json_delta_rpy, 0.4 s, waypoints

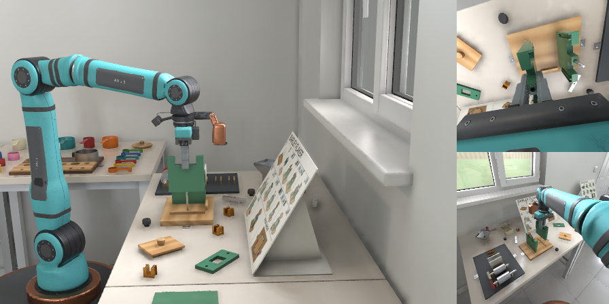R 573 -75 166, 0 0 -100, -27 96 0, 14. Camera 1094 -1551 586, -25 94 -24, 97 25 -2

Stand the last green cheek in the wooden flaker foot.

{"arm": {"position": {"x": 0.5, "y": 0.6, "z": -63.3}, "grip": 0.00}}
